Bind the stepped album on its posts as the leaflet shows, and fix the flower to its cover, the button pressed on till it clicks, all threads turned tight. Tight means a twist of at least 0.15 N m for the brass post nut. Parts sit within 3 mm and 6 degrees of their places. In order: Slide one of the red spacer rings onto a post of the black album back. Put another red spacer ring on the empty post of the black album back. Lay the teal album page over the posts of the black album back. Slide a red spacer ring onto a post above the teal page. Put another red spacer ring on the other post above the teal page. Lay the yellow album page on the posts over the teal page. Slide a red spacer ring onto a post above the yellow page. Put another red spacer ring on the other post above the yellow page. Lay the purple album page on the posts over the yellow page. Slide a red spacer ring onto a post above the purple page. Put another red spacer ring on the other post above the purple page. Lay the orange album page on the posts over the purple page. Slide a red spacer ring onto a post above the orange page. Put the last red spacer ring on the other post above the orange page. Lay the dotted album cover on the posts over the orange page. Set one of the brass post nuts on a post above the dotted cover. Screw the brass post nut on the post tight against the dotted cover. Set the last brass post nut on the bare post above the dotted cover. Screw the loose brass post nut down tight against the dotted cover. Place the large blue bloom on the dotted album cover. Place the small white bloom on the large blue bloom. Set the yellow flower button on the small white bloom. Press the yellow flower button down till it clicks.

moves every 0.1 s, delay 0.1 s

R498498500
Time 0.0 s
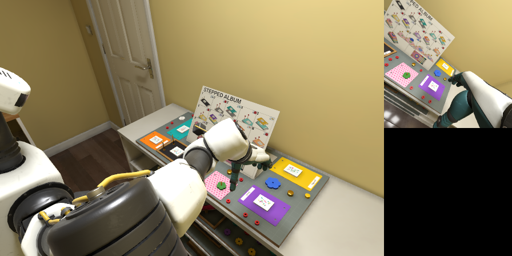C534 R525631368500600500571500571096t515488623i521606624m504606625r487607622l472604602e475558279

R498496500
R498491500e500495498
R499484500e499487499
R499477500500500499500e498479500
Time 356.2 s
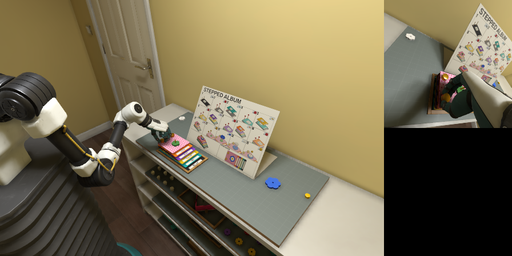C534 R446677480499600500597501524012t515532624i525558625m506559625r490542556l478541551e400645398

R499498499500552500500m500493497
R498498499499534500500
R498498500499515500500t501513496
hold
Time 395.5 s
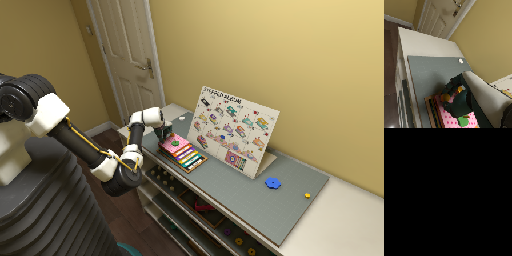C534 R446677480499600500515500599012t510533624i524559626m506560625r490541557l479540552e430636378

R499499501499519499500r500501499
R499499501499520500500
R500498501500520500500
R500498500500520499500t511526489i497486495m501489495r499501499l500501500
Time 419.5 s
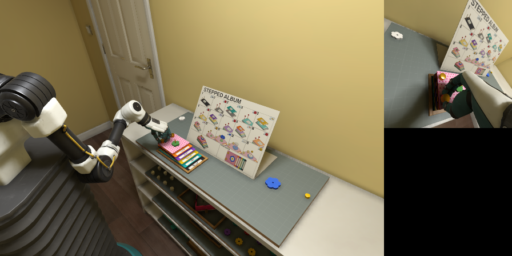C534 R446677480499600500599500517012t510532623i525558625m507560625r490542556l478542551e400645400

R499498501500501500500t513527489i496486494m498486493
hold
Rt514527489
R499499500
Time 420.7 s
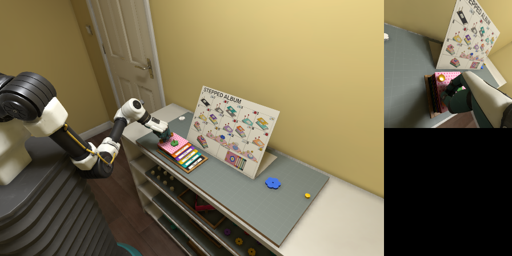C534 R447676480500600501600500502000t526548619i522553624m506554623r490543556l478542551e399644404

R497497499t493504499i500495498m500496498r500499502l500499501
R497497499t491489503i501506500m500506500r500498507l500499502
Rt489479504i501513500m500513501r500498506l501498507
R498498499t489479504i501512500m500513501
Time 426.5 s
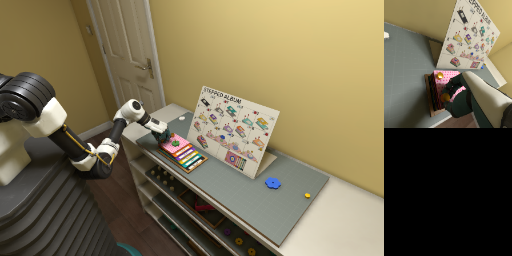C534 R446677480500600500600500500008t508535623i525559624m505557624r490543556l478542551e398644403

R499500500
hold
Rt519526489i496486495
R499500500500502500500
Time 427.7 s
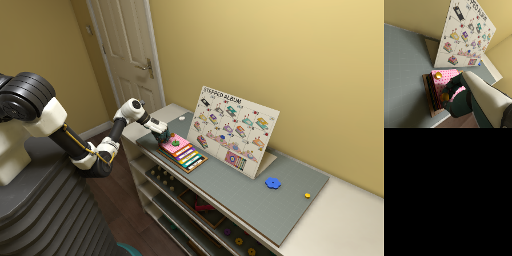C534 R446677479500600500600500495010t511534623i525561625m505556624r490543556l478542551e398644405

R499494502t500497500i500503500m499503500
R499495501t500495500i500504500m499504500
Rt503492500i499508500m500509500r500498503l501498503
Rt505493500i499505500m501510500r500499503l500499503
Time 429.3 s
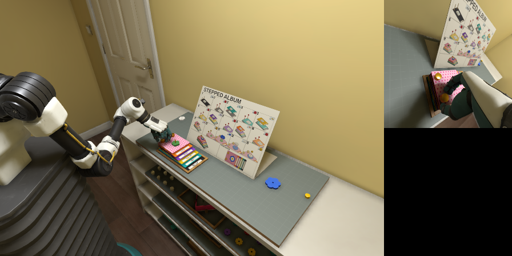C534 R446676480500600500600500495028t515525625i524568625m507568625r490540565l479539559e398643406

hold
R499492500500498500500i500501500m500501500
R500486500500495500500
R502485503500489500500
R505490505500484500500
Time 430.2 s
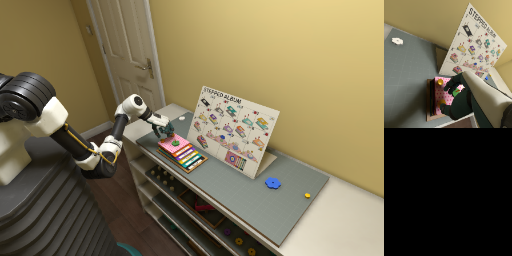C534 R449671483500600500597500526029t515525625i524569625m507569625r490540566l478539560e404644401

R506498506501481500500
R505499506501481500500
R505498506500481500500
R505498506500481500500
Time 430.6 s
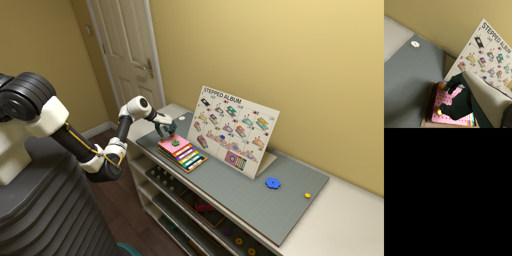C534 R452671485500600500588500548029t515525625i524569625m507569625r490540566l478539560e409643398

R505498506500481500500
R506499506501481500500
R507498507501481500500
R507499507500482500500
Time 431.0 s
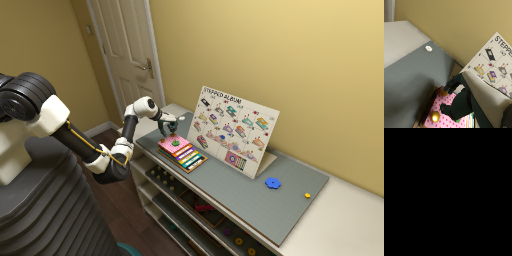C534 R455671488500600500569500573029t515525625i524569625m507569625r490540566l478539560e419640394

R506503507500484500500
R504508506501486500500
R502511503500491500500
R500510501
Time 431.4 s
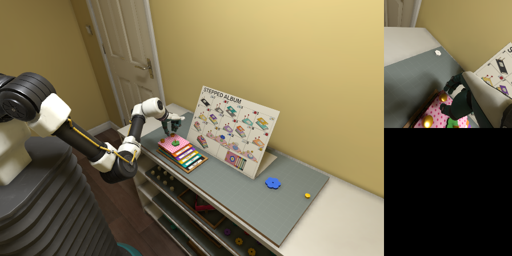C534 R458673491500600500552500585029t515525625i524569625m507569625r490540566l478539560e424638393

R499505500
hold
hold
R500500500t500506500i500496500m500495500
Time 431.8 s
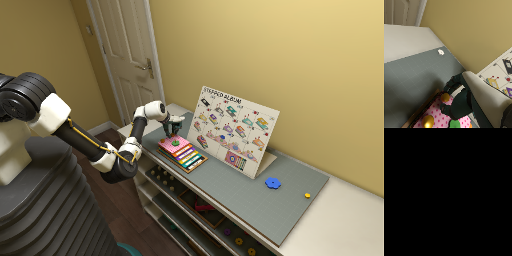C534 R458676491500600499550500587029t515525625i524569625m507569625r490540566l478539560e424638393

R500501501
Rt500505500i500495500m500495500
R499499501t500505500i500495500m500494500
Rt500505500i500495500m500495500
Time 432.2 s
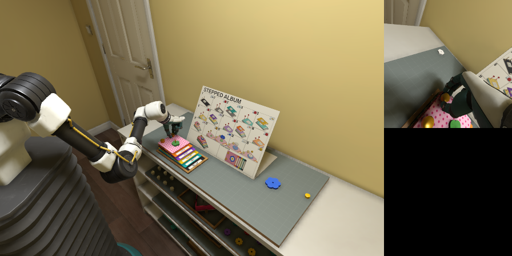C534 R458677491500600499550501587019t515530625i524564625m507564625r490540566l478539560e423638394

Rt501500500i500495500m500494500
Ri500495500m500500499
Rt501513496i499496498m499494497r500500499l501501499
Rt502525492i498492497m499490495r500500497l501501498
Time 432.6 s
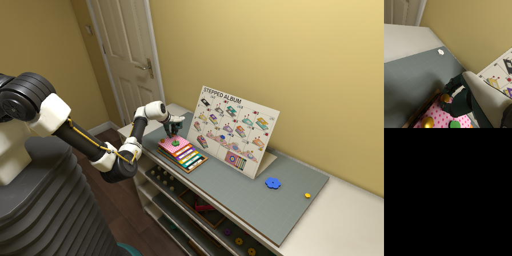C534 R458677491500600499550500587016t515530625i524560626m506561625r490540566l479539559e423638394

R499498499501501500500t503529490i498491496m499488495l501500497
R499499500501508500500t503524492m500490496r500500497l501500497
R500499501500515500500t503524491i498490496m500489495r500500497
R499499501500519500500t504526489i498488495m500488494r500500497l500500498
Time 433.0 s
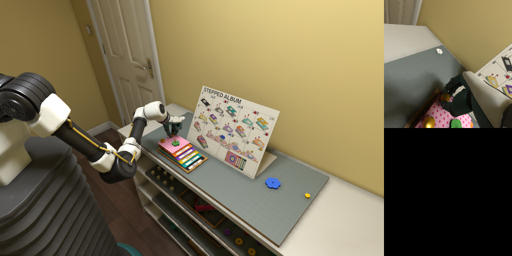C534 R458677491500600500556500583013t514533625i524560625m506560625r490540562l479539556e423639394

R499500501500520499500t505529488i498487495m499486494r500500497l500500498
R499500501500520499500t507529488r500500497l500500498
R500500500500520500500l500501498
R500500500500520500500t510528489r500501498l500501498
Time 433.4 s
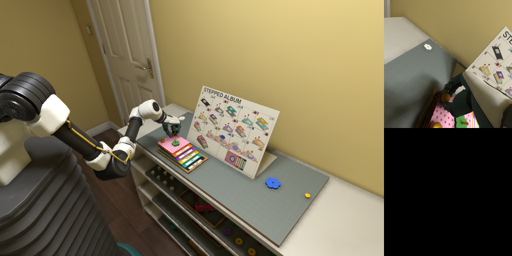C534 R458677491500600500576500565011t509533624i525558624m506560625r491540559l479540554e416641399

R500500500500520499500t512528488m500486493
R500500500500520499500
R500500499500520500500t514529488r499501499l500501499
R500500499500520500500
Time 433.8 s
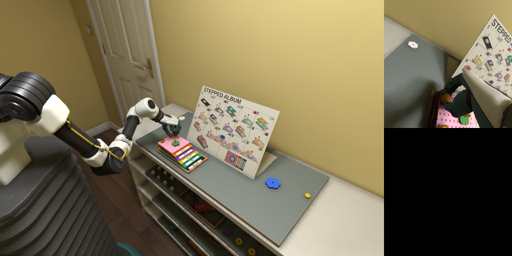C534 R458677491500600500592500538010t507534624i525558624m507560625r490541557l479541552e410641406

R499500500500520500500t516529488i496490496r499501499
R499500500500520500500
R499500501500519500500t517528488i496488495r500502499
R499500501500512500500
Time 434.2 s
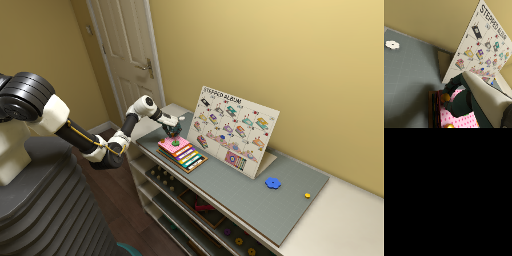C534 R458677491500600500599500512010t507534623i524559625m507559625r490542556l478541551e407639412

Rt520528488
R498500501500502500500
hold
Rt522529488m498488494
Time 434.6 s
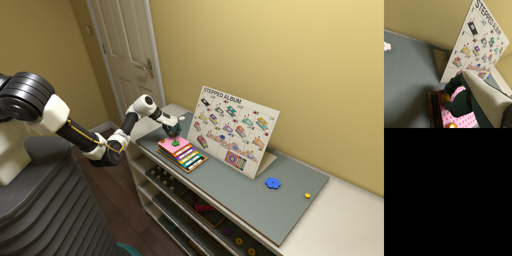C534 R458677491501600500600499507009t507535623i524559625m507559624r490543556l478541551e407639413

hold
R499499501500503501500
R499499502500504501500
R499499502500503500500t520528487i497485494m500491495
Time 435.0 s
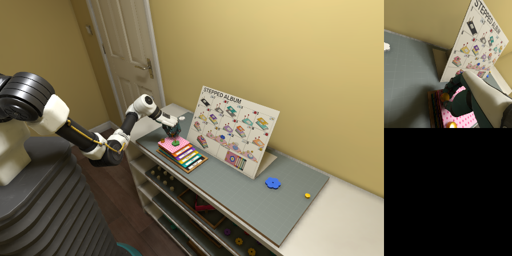C534 R458677491500600500600500505008t509535623i524561625m505557624r490543556l478541551e407639414

R499499502
Ri497483493m500492496
hold
Rt517527488i496481493
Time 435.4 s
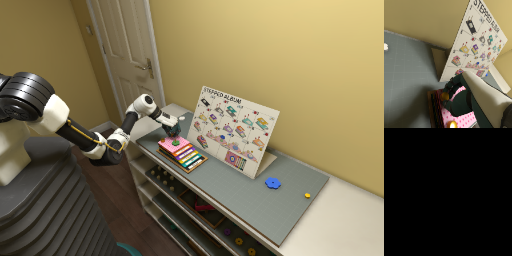C534 R458677491500600500600500504008t512535623i524562625m505556624r490543556l478541551e406639414

Rt513521492i497486495m500495498
R500497503t505507498i499495498m500498499
R499495503t500499500i500501500m500501500
R499495502t500497500i500503500m500503500
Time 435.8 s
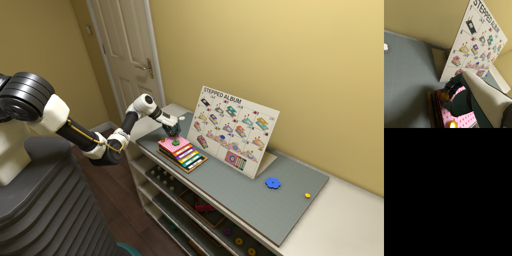C534 R458677491500600500600500504010t511535624i525563625m505556624r490543556l478541551e407639414

Rt501495500i500505500m500505500
R499496501t503491500i500508500m501510501r500498504l500499502
Rt504492500i499503500m501511501r500499504l500498505
Rt504495500i499500500m501507501r500498507l500499504
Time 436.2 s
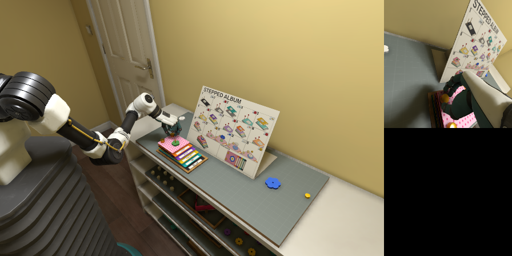C534 R458676492500600500600500504025t512527624i524570625m505565625r490542558l478541552e406638415

Rt502499500m501502500
Rt501501500r500500503l501500502
Rm500499500r500500502
Rr500500502l500500502
Rl500500502
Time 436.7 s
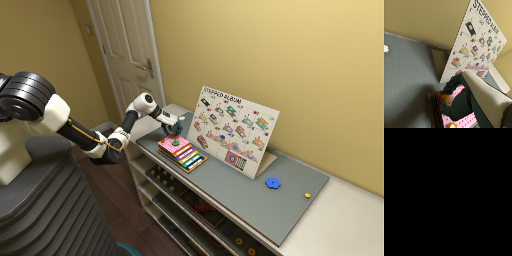C534 R458676492500600500600500504029t515525624i524568625m506568625r490541565l479540557e406638415

Rr500500502
R499496499
R499492499
R499489499l501499501
R499489500
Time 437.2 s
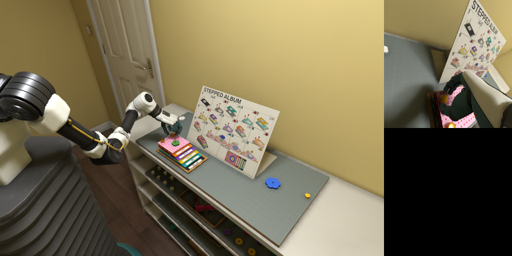C534 R458674491500600500600500504028t515525624i524568625m506568625r490541566l478540559e407638415

R499492499
hold
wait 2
Rt500499501i500502501
Rt500492502i499511502m499493496
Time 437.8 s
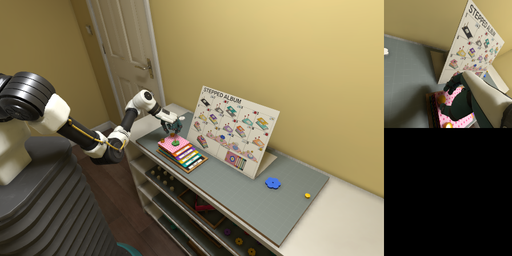C534 R458672491500600500600500504029t515525624i524569625m506568625r490540567l479539560e407638415

Rt499479502i496524501m499479478
Rt500470499i496531498m500477462
Rt500472497i494525496m500487460
Ri495514497
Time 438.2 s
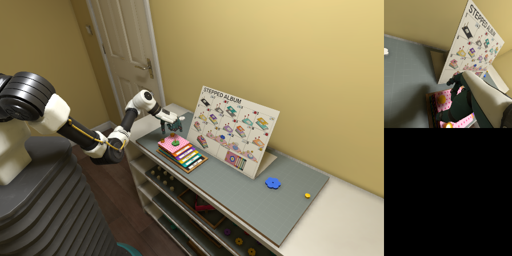C534 R458672491500600500600500504056t515500625i520597626m505545594r490540567l479539560e407638415

Rm501499488
Ri498501500m501499495
hold
hold
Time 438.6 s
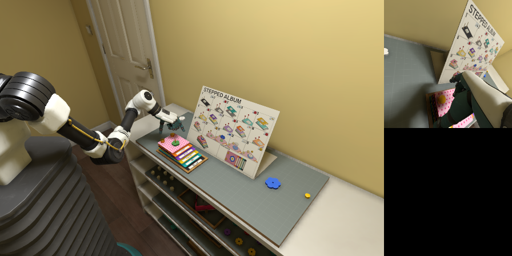C534 R458672491500600500600500504072t515488623i515606624m506544575r490540567l479539560e407638415

R499491499t500515501i500489501
R501485497t500517499i500488501
R508482490500497500500t500514497i500487499
R516484480500492500500t500509493i500488489
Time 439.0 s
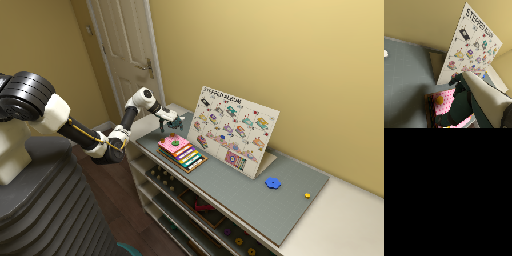C534 R459669491500600500600500504051t515503623i515593625m507544575r490540567l479539560e408638415

R526488468500485500500t500504494i500493493
R533492461500480500500t500503495i500496493
R534495459500479500500t500503498i500499500m500500499r500500499
R532496461500480500500t500502496i500499497
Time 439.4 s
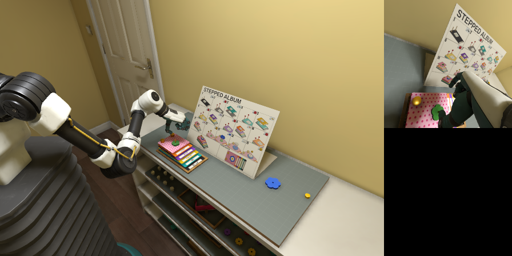C534 R470665477500600500597500526039t515509616i515583616m507544575r490540567l479539560e422638398

R527498467500484500500t500506498i500495499l500500499
R521499473500489500500t501511498i501490498m500500497r500500497l500500498
R514500481t500499499i500501499m499500500r500500501l500501500
R510501488500498500500r500500501l500500501
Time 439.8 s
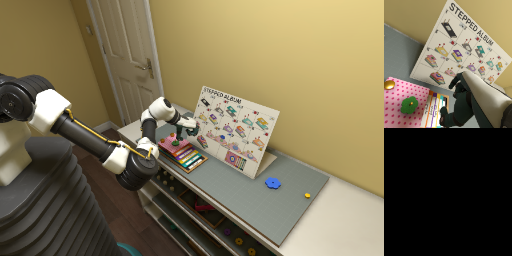C534 R481665463501600500589500546027t515518614i516576615m507544572r490540564l479539558e446623373

R505501495m500500502
hold
hold
hold
hold
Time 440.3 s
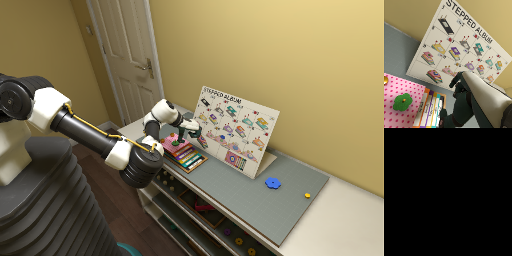C534 R482666461500600500589500546037t515511613i515582614m506544574r490540566l479539560e452615368

B501498496
B504492485
B507483469
B511474453
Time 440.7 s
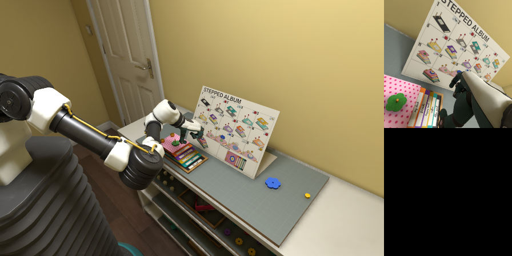C534 R486665457501600500590499543037t515511613i515582614m506544574r490540566l479539560e453615367

R503501501500500501500 B514467440
B515464435
B514464435
B513467440
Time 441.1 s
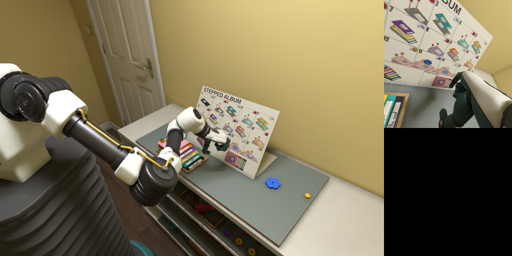C534 R514666434500600500596501527037t515511613i515582614m506544574r490540566l479539560e463615352

B511474451
B508482465
B504491482
hold
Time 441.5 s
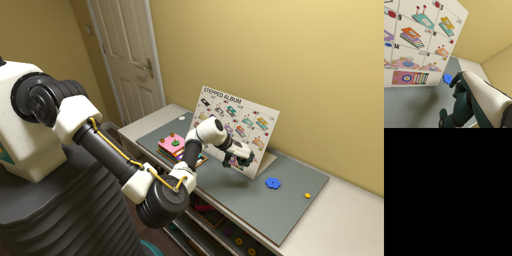C534 R529666414500600500599500514037t515511613i515582614m506544574r490540566l479539560e469615337

hold
hold
hold
hold
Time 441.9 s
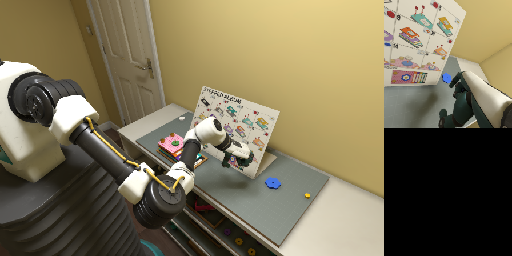C534 R528665414500600500599500513037t515511613i515582614m506544574r490540566l479539560e469615337

R506503500500499500500
R510506500
R517511500500497500500
R525516500500495500500
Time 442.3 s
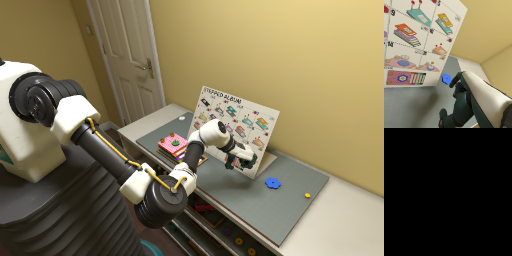C534 R532668413500600500599500515037t515511613i515582614m506544574r490540566l479539560e469615337

R534521499500492500500
R540524499500491499500
R541526499500490499500
R538524499500491499500
